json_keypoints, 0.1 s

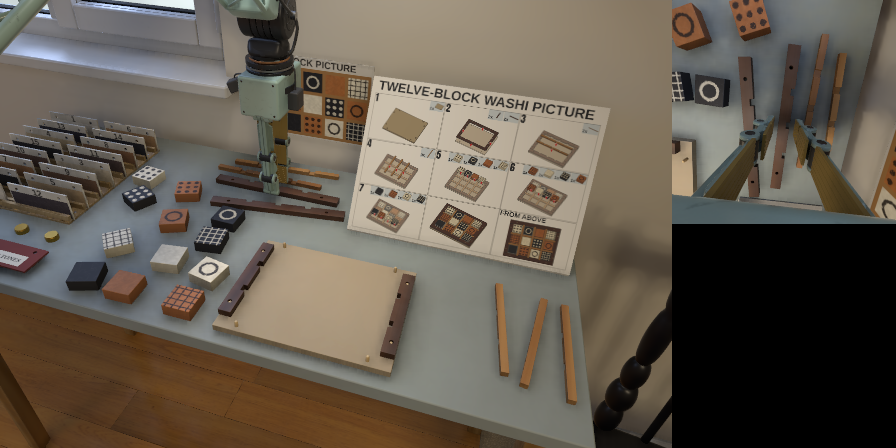R 1038 54 38, -1 0 -100, 100 -1 -1, 38. Camera 193 -326 614, 77 22 -60, 30 -96 3
{"arm": {"points": [1038.5, 54.3, 158.3, 1008.8, 54.4, 38.5, 1066.8, 53.6, 38.2]}}

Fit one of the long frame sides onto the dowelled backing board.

{"arm": {"points": [1037.0, 55.4, 149.3, 1008.1, 55.0, 29.3, 1066.1, 54.5, 29.4]}}
